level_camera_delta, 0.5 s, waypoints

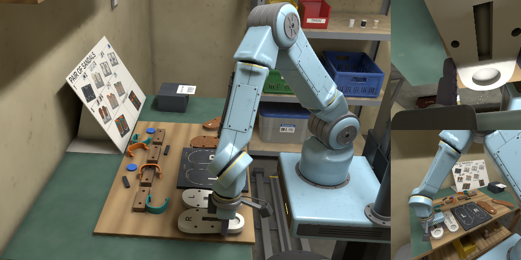R 81 678 663, 0 100 0, 7 0 100, 62. Camera 718, 1 52 86, 100 -2 0

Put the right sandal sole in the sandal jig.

R505450579500500500488
